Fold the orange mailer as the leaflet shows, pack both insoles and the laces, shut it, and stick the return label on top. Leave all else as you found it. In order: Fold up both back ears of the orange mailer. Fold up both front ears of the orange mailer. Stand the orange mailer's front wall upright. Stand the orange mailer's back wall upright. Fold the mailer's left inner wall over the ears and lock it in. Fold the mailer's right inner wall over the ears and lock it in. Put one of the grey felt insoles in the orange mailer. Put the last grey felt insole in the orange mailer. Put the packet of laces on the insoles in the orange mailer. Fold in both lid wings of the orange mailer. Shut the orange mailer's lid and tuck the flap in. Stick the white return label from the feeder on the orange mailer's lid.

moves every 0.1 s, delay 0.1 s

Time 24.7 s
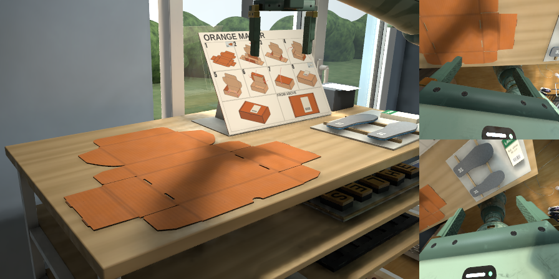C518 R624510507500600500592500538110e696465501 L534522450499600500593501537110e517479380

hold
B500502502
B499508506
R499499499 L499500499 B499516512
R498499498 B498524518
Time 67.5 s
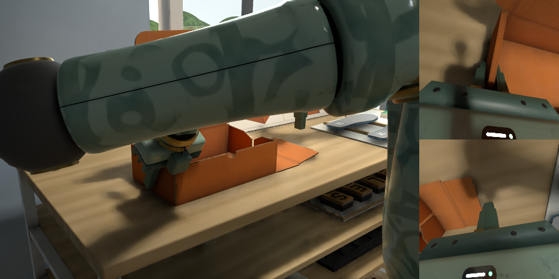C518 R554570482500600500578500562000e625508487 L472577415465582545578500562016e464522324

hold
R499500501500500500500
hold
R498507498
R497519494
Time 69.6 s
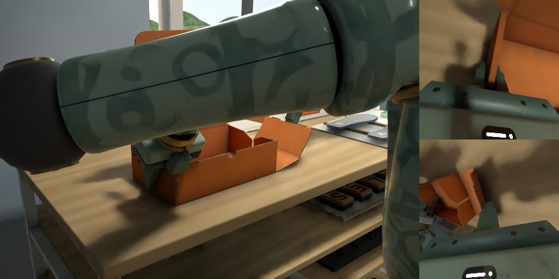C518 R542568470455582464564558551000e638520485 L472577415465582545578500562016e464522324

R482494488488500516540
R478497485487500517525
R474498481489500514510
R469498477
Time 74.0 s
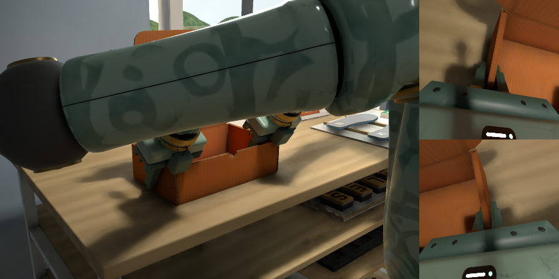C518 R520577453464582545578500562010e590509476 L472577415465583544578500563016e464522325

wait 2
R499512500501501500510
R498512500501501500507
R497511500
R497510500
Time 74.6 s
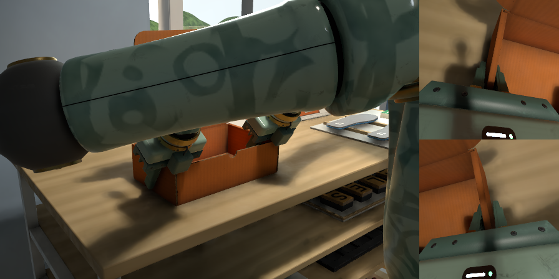C518 R521577453465582545578500562016e590509476 L472577415465583544578500563016e464522325

hold
hold
R500489498498501497514 L500490498498500499514
R503467495493500493540 L502468494493501495500
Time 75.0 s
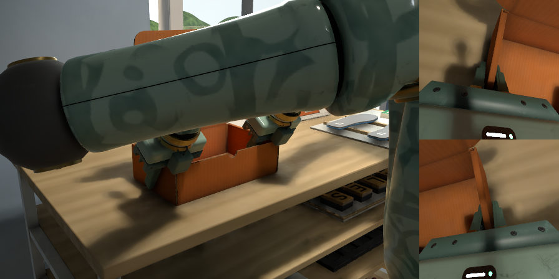C518 R521577452466583543578500562018e590510476 L472577415465584543578500563016e464522325

R512448493490499492540 L506447488490501493500
R524445494489496490520 L509443479488501492500
R535458513492487490500 L493454473492500494500
R543474532496479492500 L476473471
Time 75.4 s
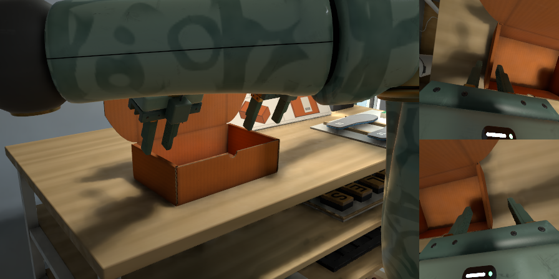C518 R528556451475592529575499567076e595495478 L474556408475592531579501562030e462509325

R547482541498476493500 L473496474
R547485543499476493500 L478512480
R547492545500474493500 L488513489
R547499546499473492500
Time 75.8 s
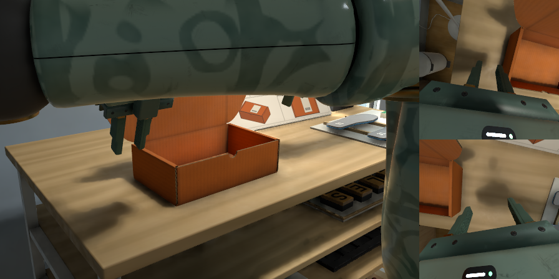C518 R547548470477596518546494589076e624495486 L463555398477593529578500562030e464507311

R547506547499472492500
R546510546499471492500 L500500500
R546512546500470492500 L500500499
R546513547500470492500
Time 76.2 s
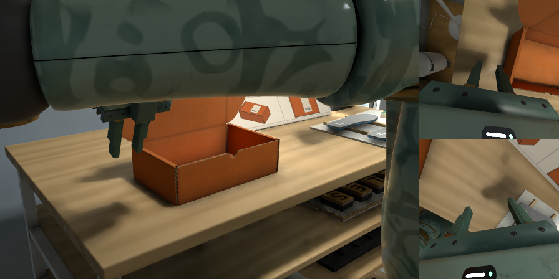C518 R570552493484598507497492600076e651503484 L463556398477593529578500562030e464508310

R545513547499471492500
R544513547499473493500
R544512546500473493500
R543512544500474493500
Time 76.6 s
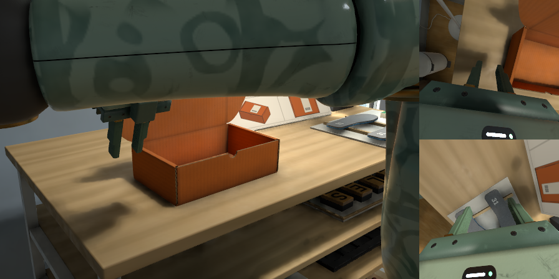C518 R587557511492600501459496591076e657505482 L463556398477593529578500562030e464508310

R536510537500478494500
R527507527501484495500
R514504515501491497500
R504501505
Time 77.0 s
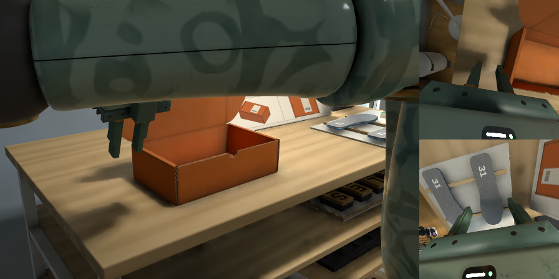C518 R601561526500600499434501575076e658507481 L463556398477593529578500562030e464508310

hold
hold
hold
R494514493501500500495
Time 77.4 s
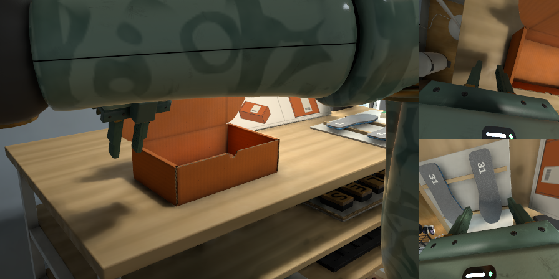C518 R601561526500600499433501575076e658507481 L463556398477593529578500562030e464508310

R489529488
R492534490500500500500
R496531495
R499522498
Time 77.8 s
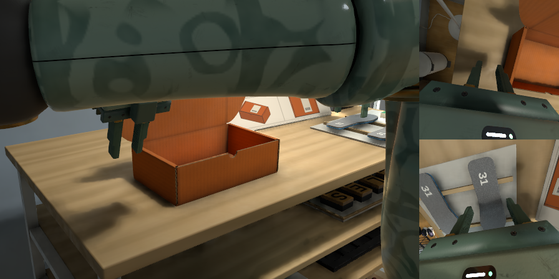C518 R598573523500600500433501575071e657511481 L463556398477593529578500562030e464508310

R500513499
hold
hold
R500499500500500500495
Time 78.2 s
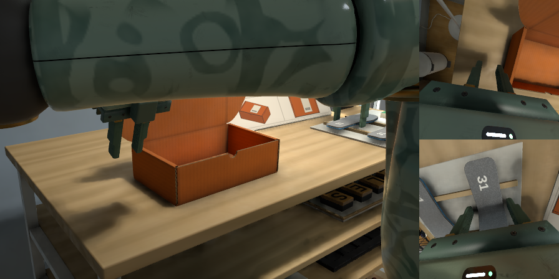C518 R598578523500600500433500575071e657513481 L463556398477593529578500562030e464508310

hold
R500500500500500500495
hold
R501500499500500500495
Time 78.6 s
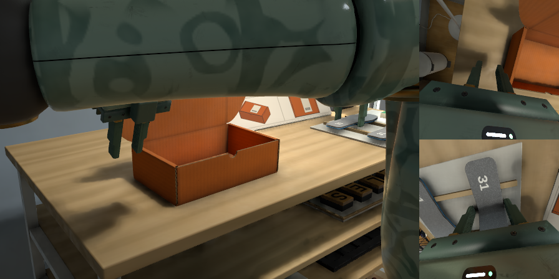C518 R598578523500600500433500575062e656513481 L463556398477593529578500562030e464508310

hold
hold
R500500500500500500495
hold
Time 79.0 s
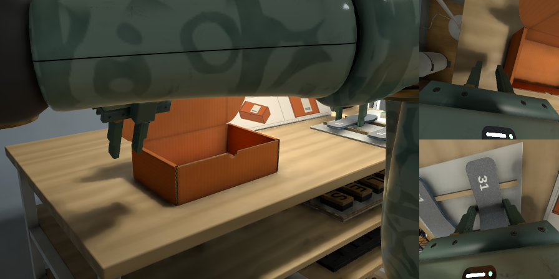C518 R598578522500600500433501575058e657513481 L463556398477593529578500562030e464508310

R500500500500500500495
R500500500500500500505
R500497499500500500505
R499480498500500500505
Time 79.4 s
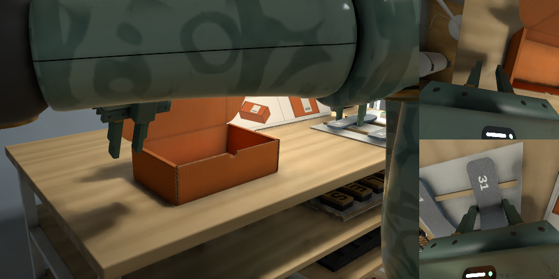C518 R598578522501600499433501575056e656513481 L463556398477593529578500562030e464508310

R495464495500500501505
R482465480500500500505
R468474465500501500505e489489505
R460482458e482490507
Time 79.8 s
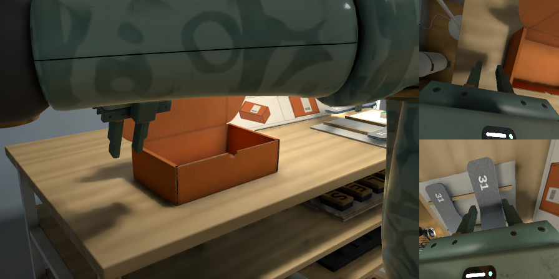C518 R592565516500600500434500575053e657510482 L463556398477593529578500562030e464508310

R459485456499500500505
R459487455499500500500
R459487455499501500505
R458487456
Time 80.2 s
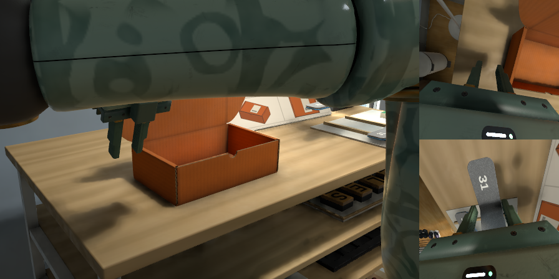C518 R574558497500600500434500575052e648506485 L463556398477593529578500562030e464508310

R457488455
R457488456500500500505
R458488457
R459488457
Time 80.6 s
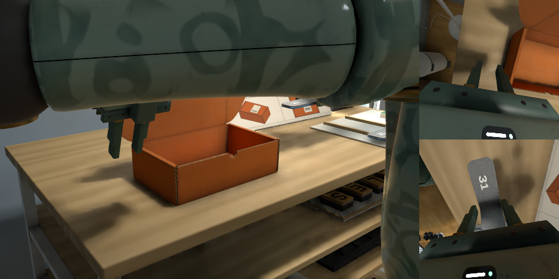C518 R556553478501600500435500576051e630502487 L463556398477593529578500562030e464508310

R458489458
R457490458499500501505
R455492459
R453498462
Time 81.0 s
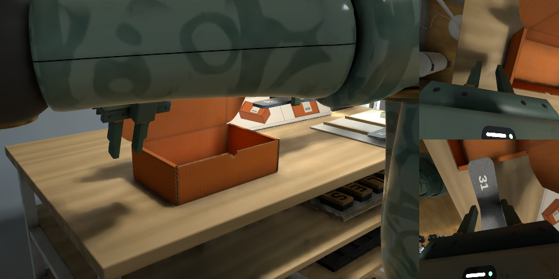C518 R534548456501600500435501576051e602495481 L463556398477593529578500562030e464508310

R452505464500501501500
R451509466500502501500
R451510468
R451511469500501501500
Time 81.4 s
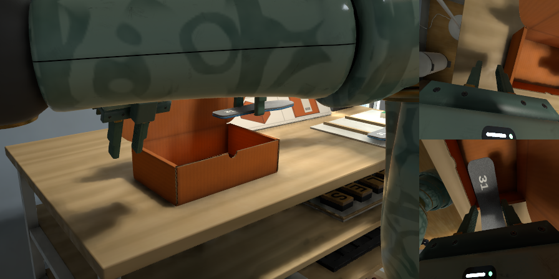C518 R515551442501600500436501577051e585496472 L463556398477593529578500562030e464508310

R453510470500501501500
R461508475500501501500
R472507482
R485504491501501502500
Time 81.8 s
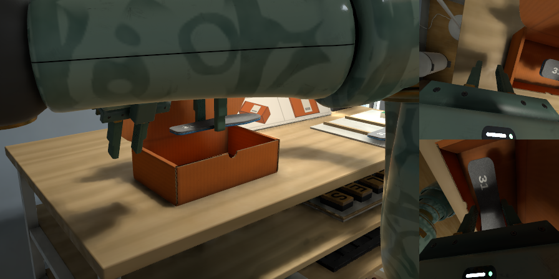C518 R497555430501600499437502578051e566499455 L463556398477593529578500562030e464508310

hold
hold
hold
hold
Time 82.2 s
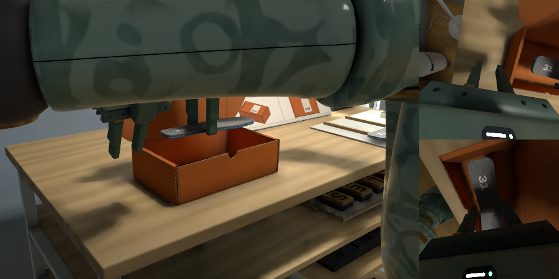C518 R495556428500600500438500578051e564500451 L463556398477593529578500562030e464508310

hold
R500523501
R499546502
R500550501
R501543500500500500500
